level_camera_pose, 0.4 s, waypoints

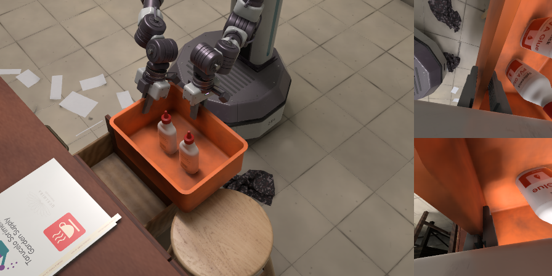R -164 1122 934, -29 91 -28, 68 -1 -73, 4. L 6 1114 920, -11 99 -11, -72 -15 -67, 22. Camera 1636, 3 80 60, 100 -4 0
R459780484471591472568499427004 L502779480489599489428485433022

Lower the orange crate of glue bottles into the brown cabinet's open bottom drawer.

R459780484471591472568499427000 L503775479485598487429480432041
